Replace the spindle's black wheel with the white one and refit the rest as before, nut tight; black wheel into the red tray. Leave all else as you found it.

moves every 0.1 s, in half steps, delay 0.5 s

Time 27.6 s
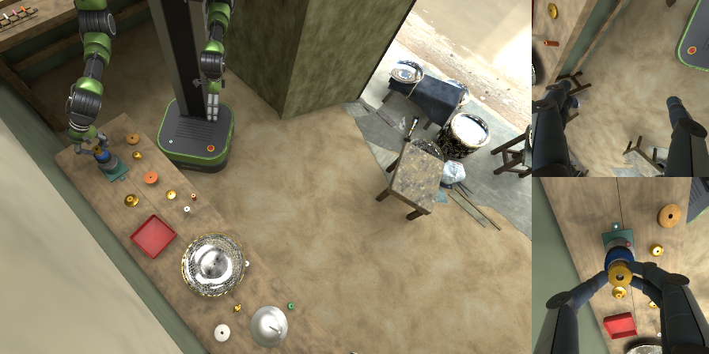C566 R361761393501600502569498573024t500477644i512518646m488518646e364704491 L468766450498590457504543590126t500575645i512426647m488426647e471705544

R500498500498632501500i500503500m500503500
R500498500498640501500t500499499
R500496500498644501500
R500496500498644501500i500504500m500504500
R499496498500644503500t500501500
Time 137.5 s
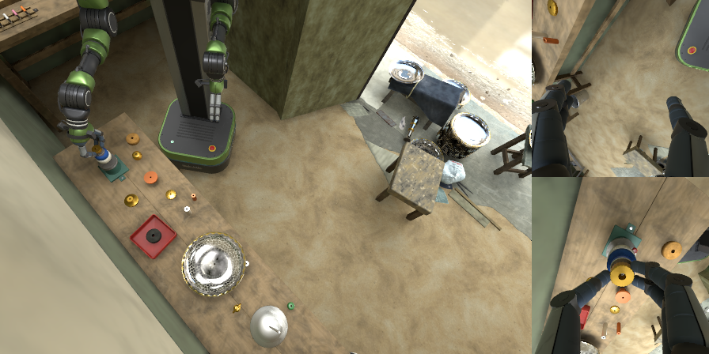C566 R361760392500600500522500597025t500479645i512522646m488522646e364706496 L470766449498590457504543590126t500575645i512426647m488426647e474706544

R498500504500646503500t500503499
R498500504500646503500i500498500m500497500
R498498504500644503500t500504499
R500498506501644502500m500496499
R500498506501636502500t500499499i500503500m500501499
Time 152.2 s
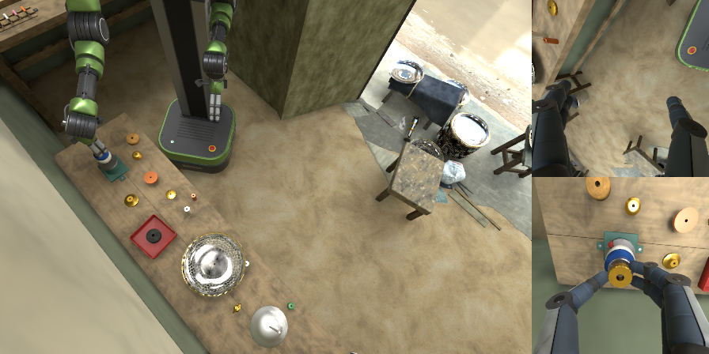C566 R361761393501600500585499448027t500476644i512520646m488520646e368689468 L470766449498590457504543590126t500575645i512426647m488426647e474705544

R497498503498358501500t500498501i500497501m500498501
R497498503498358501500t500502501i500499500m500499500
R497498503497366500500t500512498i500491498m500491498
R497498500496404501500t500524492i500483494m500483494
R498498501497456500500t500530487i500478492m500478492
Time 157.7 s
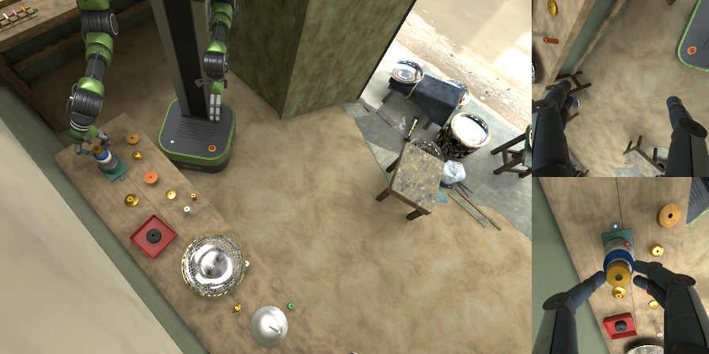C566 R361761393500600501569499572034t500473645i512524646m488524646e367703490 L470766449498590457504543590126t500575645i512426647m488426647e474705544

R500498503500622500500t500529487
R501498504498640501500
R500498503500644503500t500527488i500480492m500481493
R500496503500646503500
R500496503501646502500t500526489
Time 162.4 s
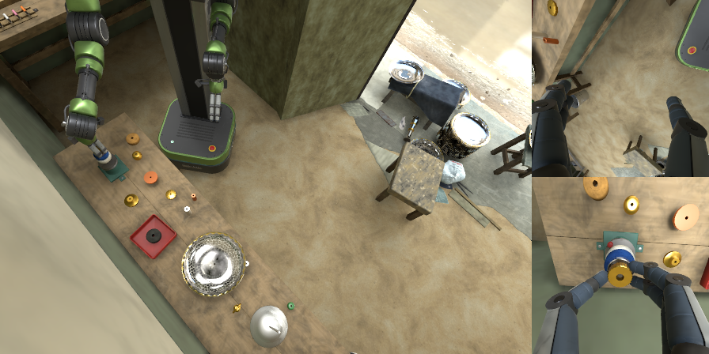C566 R361761393500600500580500441027t500475645i512520646m488519645e368689467 L470766449498590457504543590126t500575645i512426647m488426647e474705544

R498498501498358501500
R500498503498358501500t500502501i500497501m500498501
R497498503498358501500t500502502
R496496501496382501500t500499502
Rt500505499i500497499m500497499
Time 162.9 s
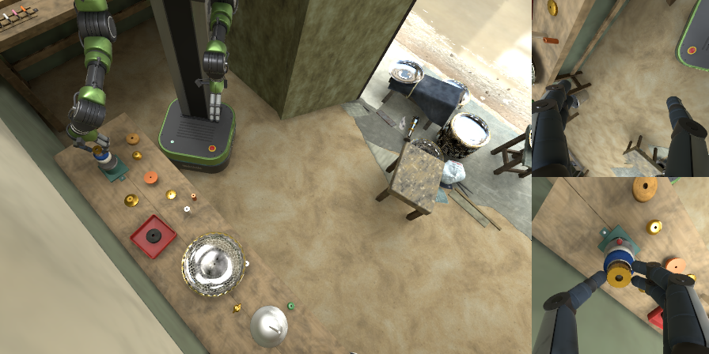C566 R361762393501600500598499521033t500473645i512523646m488522645e368699482 L470766450498590457504543590126t500575645i512426647m488426647e474705544

R498498501497492500500t500519494i500487496m500486496
R500500503500558500500t500529487i500478491m500478491
R501500502500606500500t500529487i500478491m500477491
R501498502500632500500t500527488i500480492
R501498502498642501500t500524490i500481493m500480492
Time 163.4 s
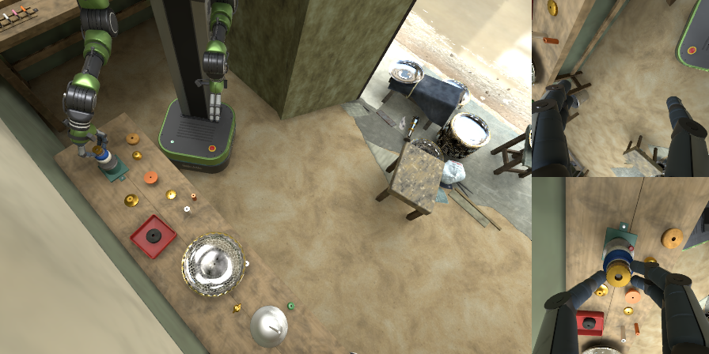C566 R361761393500600501537499593031t500473646i512521647m488521646e364705495 L470766449498590457504543590126t500575645i512426647m488426647e474705544

R501498502500644503500t500523491i500482494m500481493
R500498503500646503500t500522491i500483494
R500498503500646503500t500522492i500484494m500482494
R500498503501646502500t500521492
R500498503501644502500m500483494
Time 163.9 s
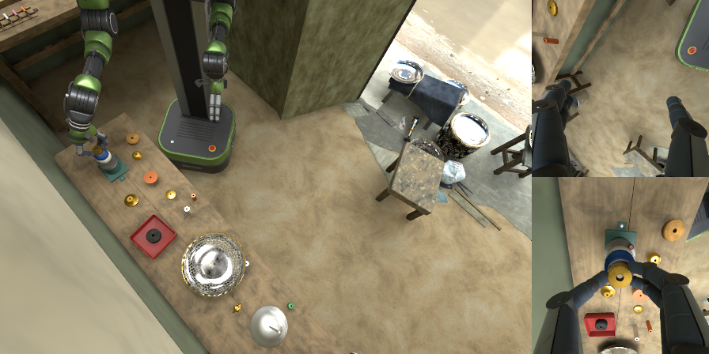C566 R361762393501600501557499582024t500477644i512518645m488518646e366704492 L470766449498590457504543590126t500575645i512426647m488426647e474705544

R500498503503620503500t500511497i500492498m500491497
Rt500501500i500499500m500500499
R498498504503510503500t500499500i500501500m500502500
R498498504501442502500t500498500i500503500m500503500
R498498504500394500500t500497500i500504500m500503500
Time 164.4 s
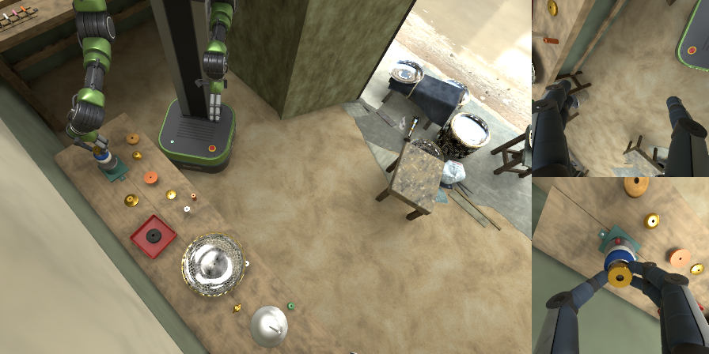C566 R361762393501600499599499486024t500477644i512518646m488518646e369696476 L470766449498590457504543590126t500575645i512426647m488426647e474705544

R500498503500368500500m500503500
R498498504500360500500t500498500
R500498503500358500500i500505500m500505500
R498498504498358501500i500505500
R497498503498358501500
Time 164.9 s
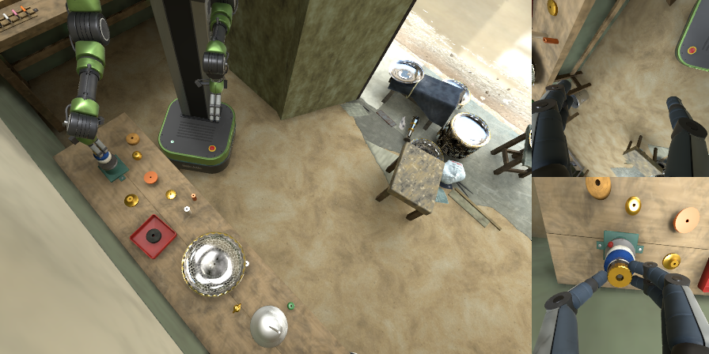C566 R361762393500600500585500448029t500474645i512520646m488520646e368690469 L470766449498590457504543590126t500575645i512426647m488426647e474705544

R497498503498358501500t500504501i500496501m500496501
R497498503498358501500i500496501m500496501
R498498501496382501500i500495500
R498498501t500503499i500498499m500498499
R498498501497492500500t500512496i500491497m500492497
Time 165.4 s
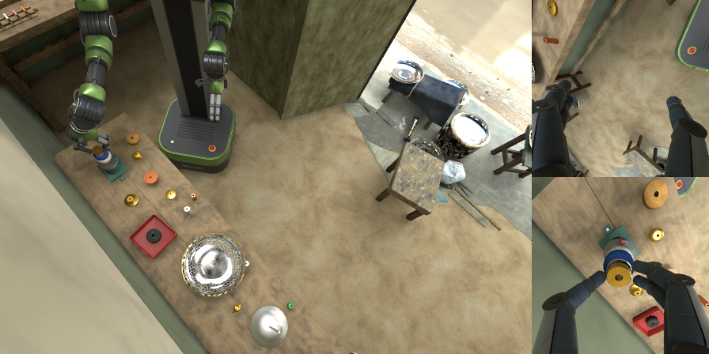C566 R361762393501600501592499540037t500472645i512525646m488526646e368701485 L470766449498590457504543590126t500575645i512426647m488426647e474705544

R500498503500558500500t500522491i500484494m500484494
R501498502500606500500t500528487i500480492m500480492
R501498502500634500500m500482493
R503496503498644501500t500527488i500481493m500481493
R503496503500646503500
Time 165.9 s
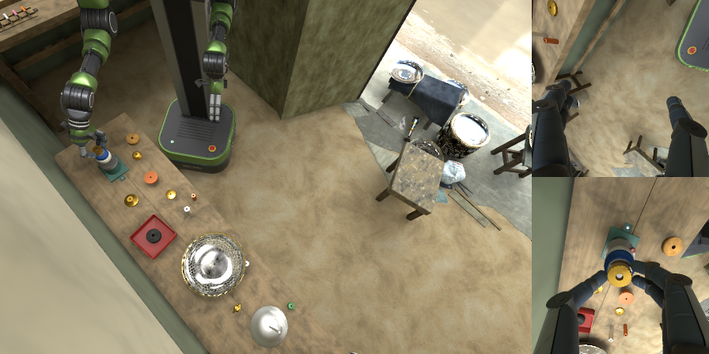C566 R361761393500600501531499595032t500474646i512523647m488523647e364706496 L470766449498590457504543590126t500575645i512426647m488426647e474705544

R501496502500646503500
R501496502500646503500
R501496502501646504500
R501496502503646503500
R500496503503620503500t500525489i500482493m500482493
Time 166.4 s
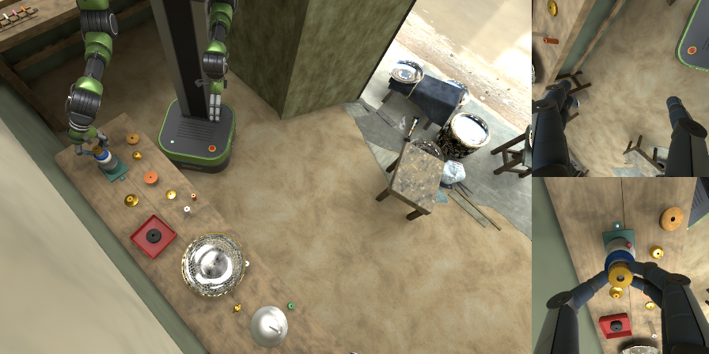C566 R361762393501600501578498562024t500478644i512518645m488519645e366703490 L470766449498590457504543590126t500575645i512426647m488426647e474705544

R500496503503578503500
hold
hold
hold
hold
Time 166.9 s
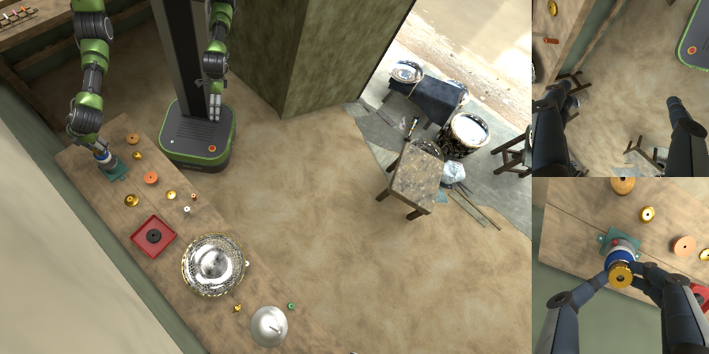C566 R361762393501600499594499467024t500478644i512518645m488519645e369693473 L470766450498590457504543590126t500575645i512426647m488426647e474705544

Rt500519493i500486496m500486496
R500496503500490500500t500507498i500495499m500495499
R500496503500452500500t500499500i500501500m500501500
R501498502500410500500t500498500i500502500m500502500
R500498503498376501500t500497500i500503500m500503500
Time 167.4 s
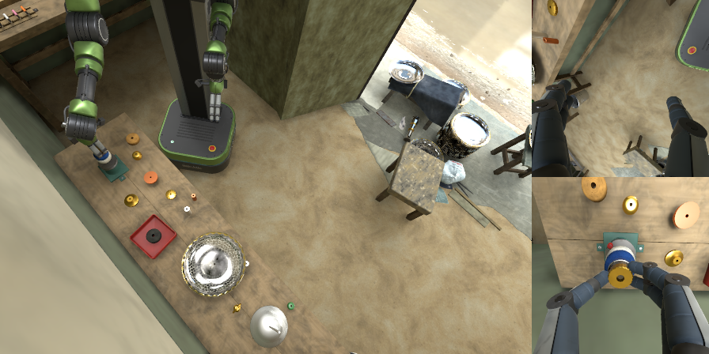C566 R361762393500600500578500437024t500478644i512518645m488519645e368688467 L470766449498590457504543590126t500575645i512426647m488426647e474705544

R500498503498362501500i500503500m500503500
R498498504498358501500
R498498504500358503500
R498498504498358501500
R498498504498358501500t500502501i500498501m500498501
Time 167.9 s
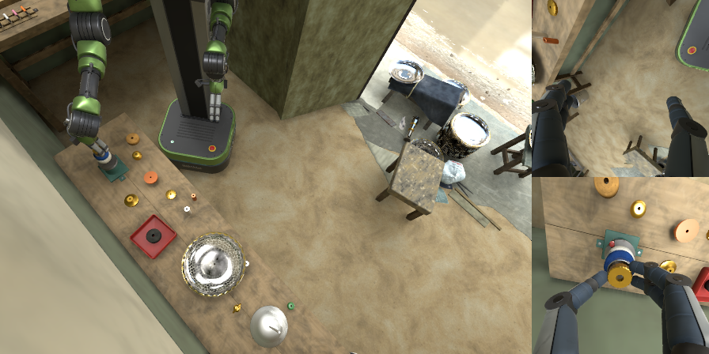C566 R361762393501600500593499462029t500474645i512520646m488521646e368691470 L470766449498590457504543590126t500575645i512426647m488426647e474705544

R497498503497358500500t500503501m500497501
R498498501497366500500t500501500i500499500m500500501
R497498500496404501500t500511497i500493498m500494498
R497498500496456501500t500521491i500485494m500486494
R500498503498528501500t500529486i500479491m500479491
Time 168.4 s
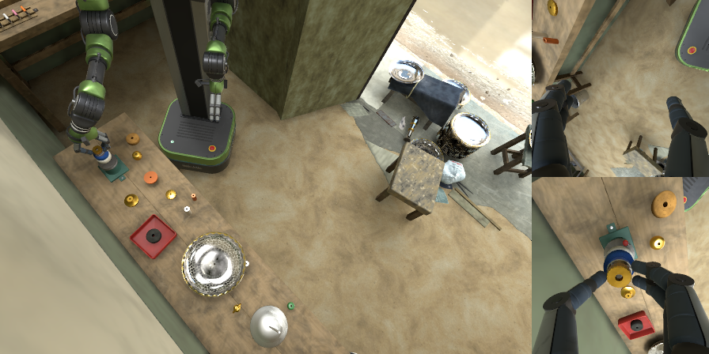C566 R361762393501600501582499557033t500473645i512523646m488523646e367702487 L470766449498590457504543590126t500575645i512426647m488426647e474705544

R500498503500584500500t500526488m500481493
R501496504500622500500t500528487i500478491m500479492
R501496504500638500500t500527488
R501496504500646503500
R500496503500646503500
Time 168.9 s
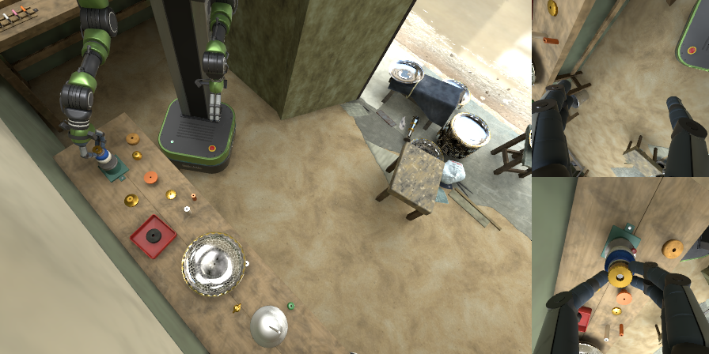C566 R361762393500600500526500597026t500477644i512519646m488520645e364706496 L470766449498590457504543590126t500575645i512426647m488426647e474705544

R500496503501648504500
R500496503500646503500
R500496503503646503500
R500496503503638503500t500521492i500484495m500485495
R500496503503600503500t500507498i500494499m500495499
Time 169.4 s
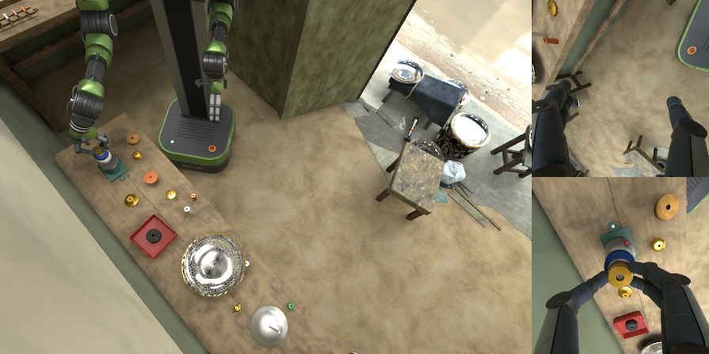C566 R361762393502600500589498546024t500477644i512518645m488518645e367702489 L470766449498590457504543590126t500575645i512426647m488426647e474705544

R500496503503548503500t500499500i500501500m500501500
R501496504501480502500t500498500i500502500m500502500
R501498504501426502500t500497500i500503500m500503500
R500498506498392501500
R498496504498378501500
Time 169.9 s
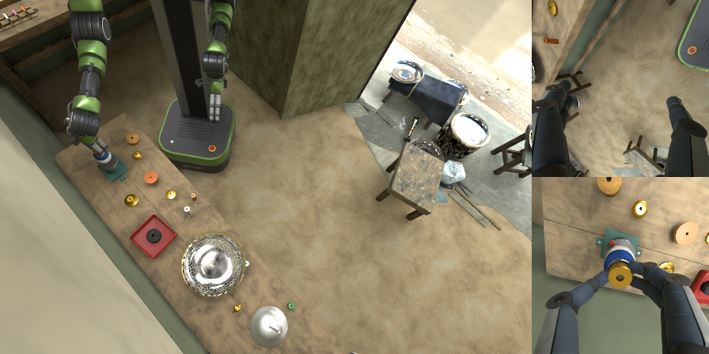C566 R361762393501600500587499451024t500477644i512519645m488519645e368692471 L470766449498590457504543590126t500575645i512426647m488426647e474705544

R497496503498374501500
R497498503498374501500
R497500503498374501500
R498500504498374501500t500502501i500498501m500498501
R500498503498374501500
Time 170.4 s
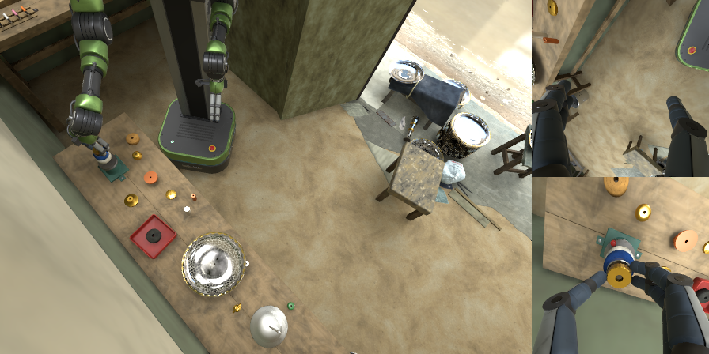C566 R361762393501600500597499476032t500473644i512522646m488522646e369693472 L470766449498590457504543590126t500575645i512426647m488426647e474705544

R500498503498380501500t500503501
R498496501498416501500t500502500i500499500m500499500
R498498501498462501500t500511496i500492497m500492497
R498498501498522501500t500521492i500484494m500485494
R500498503500570500500t500522491i500483493m500483494
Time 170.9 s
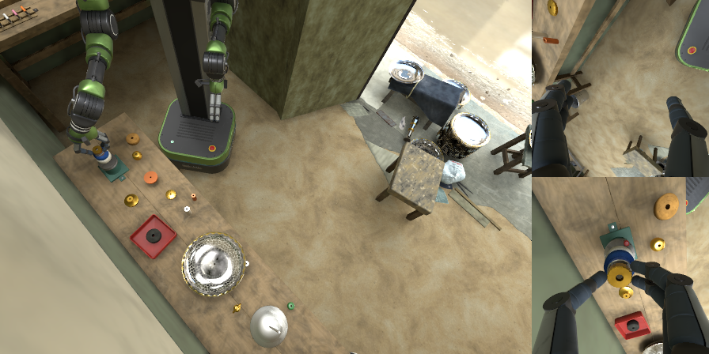C566 R361762393501600501585499553032t500473644i512522646m488522646e367702488 L470766449498590457504543590126t500575645i512426647m488426647e474705544

R501498502500602500500t500522490i500483493m500483493
R501498502500614500500t500523490i500483493
R501496502498618501500t500524490i500481493m500481493
R500496503498612501500t500526489i500479492m500479492
R500496503500582503500
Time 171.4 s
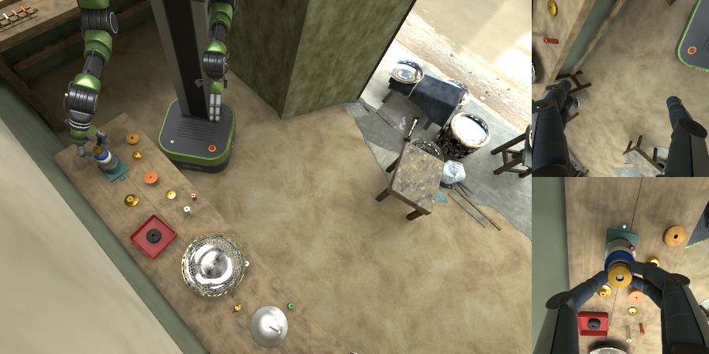C566 R361762393500600500553500585025t500477644i512518646m488519645e365705495 L470766449498590457504543590126t500575645i512426647m488426647e474706544

R500496503500546503500
Ri500480492
Rt500525490m500479492
hold
R500496503500502500500
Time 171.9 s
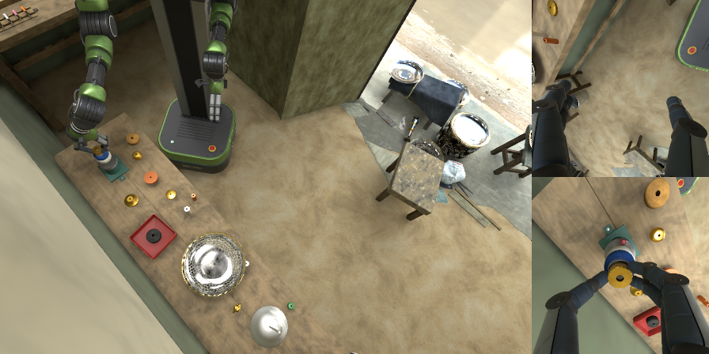C566 R361762393501600500597499524024t500477644i512518646m488519645e368700484 L470766449498590457504543590126t500575645i512426647m488426647e474705544

Rt500527488i500479491m500478491
hold
R500496503500516500500
R500496503500540500500
R500496503500564500500
R500496503500578500500
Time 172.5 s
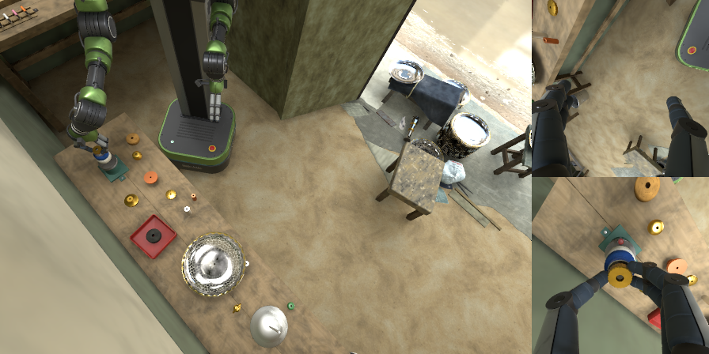C566 R361762393500600500599500512024t500477644i512518646m488519646e369698481 L470766449498590457504543590126t500575645i512426647m488426647e474705544

R500496503501570502500
R499496498500546503500t500527488i500481492m500476490
hold
hold
Ri500484493m500474489
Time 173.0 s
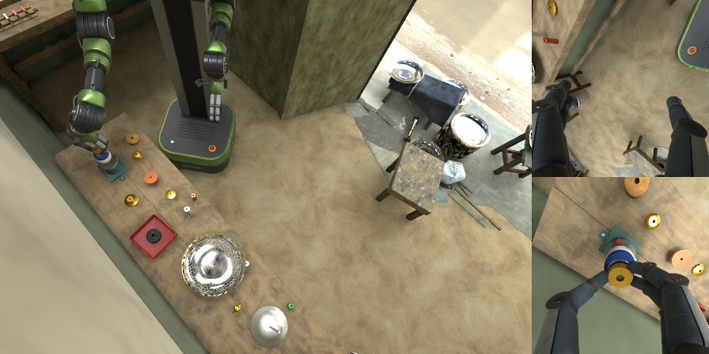C566 R361762393501600500600499496024t500477644i512518645m488519646e369697478 L470766449498590457504543590126t500575645i512426647m488426647e474705544

hold
Rt500520492i500488495m500480492
Rt500507498i500496499m500493498
Rt500499500i500501500m500501500
Rt500498500i500502500m500502500
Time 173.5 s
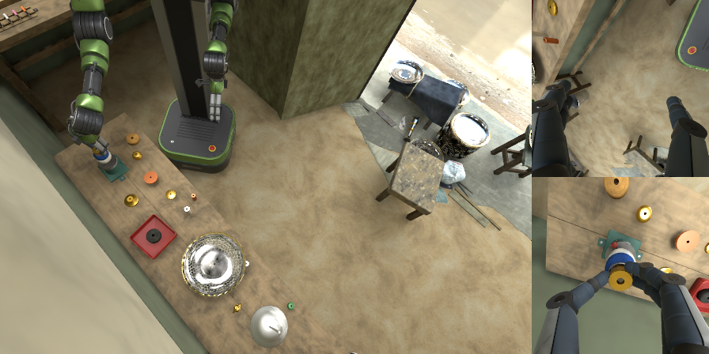C566 R361762394500600501594501466022t500478644i512514645m488520646e369693472 L470766450498590457504543590126t500575645i512426647m488426647e474706544

Rt500497500i500503500m500503500
Rt500496500i500503499m500503500
Rt500486501i500519500m500512500
R498498501499500498500i500521500
Rt500492501m500509500
Ri500506500
R501498504500500500500
hold
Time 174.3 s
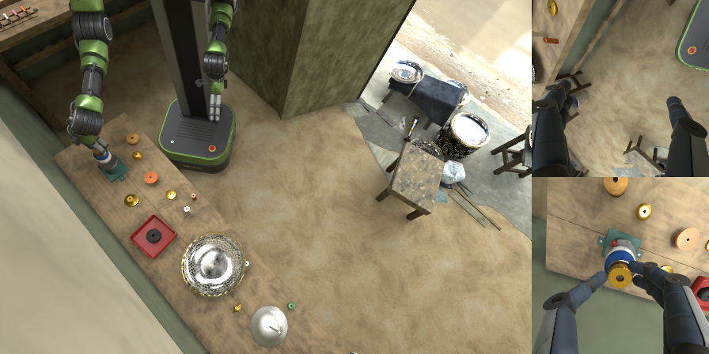C566 R361762393500600500594501465032t500473644i512520646m488525646e369692472 L470766449498590457504543590126t500575645i512426647m488426647e474706544

hold
R498494501500496500500
R498486501500490500500
R500474503500478500500
R500462503500468500500
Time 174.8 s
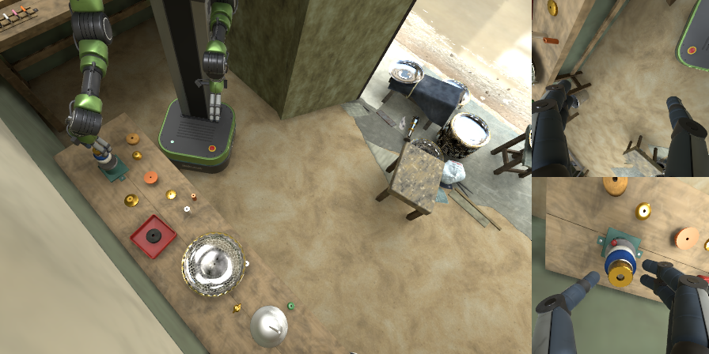C566 R361762393500600500594500465056t500463645i512537646m488535646e369693472 L470766449498590457504543590126t500575645i512426647m488426647e474705544

R501456507500462500500
R500454516500460500500t500496500i500504500m500505500
R500464548500464500500t500487500i500512500m500514500
R500472582500468500500t500484500i500516500m500517500
R501480613500472500500
R501484626500474500500i500507500m500507500
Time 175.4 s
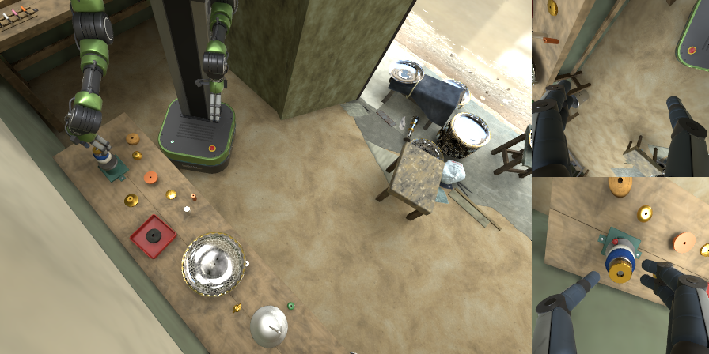C566 R361759393500600500597500474056t500463645i512537646m488535646e369694474 L470766449498590457504543590126t500575645i512426647m488426647e474705544

R501486629500476500500
R502488623500476500500
R502490599500482500500
R502492572500486500500
R501494541
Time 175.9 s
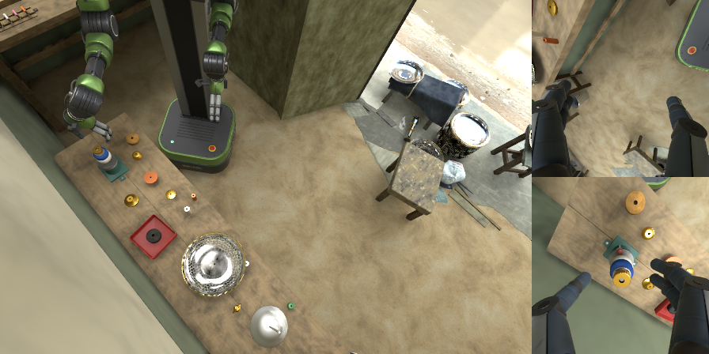C566 R361752403500600500600500499085t500448645i512551646m488550647e368702489 L470767449498590457504543590126t500575645i512426647m488426647e474705544

hold
hold
R500500503
hold
hold
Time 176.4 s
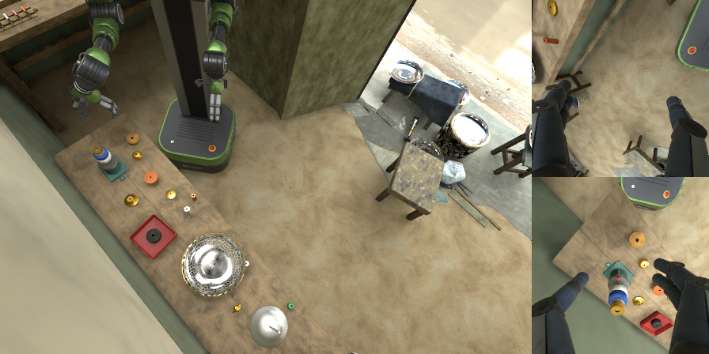C566 R361749426500600499599500514089t500446645i512553646m488553647e366710512 L470766450498590457504543590126t500575645i512426647m488426647e474706544

hold
hold
hold
R500500503
hold
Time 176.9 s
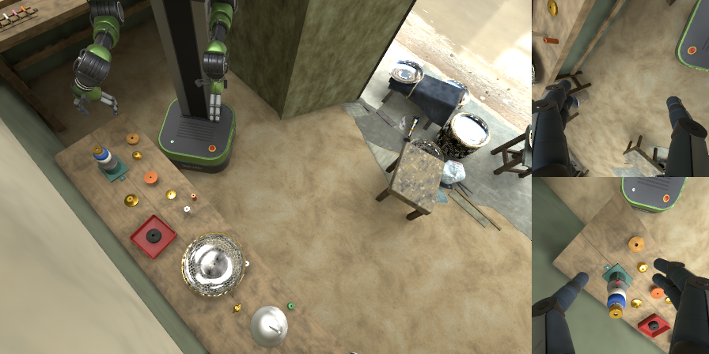C566 R361749428500600500599500515089t500446645i512553646m488553647e365710514 L470766449498590457504543590126t500575645i512426647m488426647e474706544

hold
hold
hold
hold
hold
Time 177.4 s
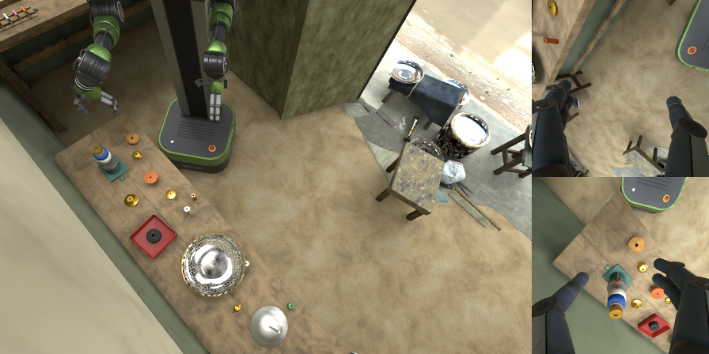C566 R361749428500600500599500515089t500446645i512553646m488553647e365710514 L470766449498590457504543590126t500575645i512426647m488426647e474706544

done
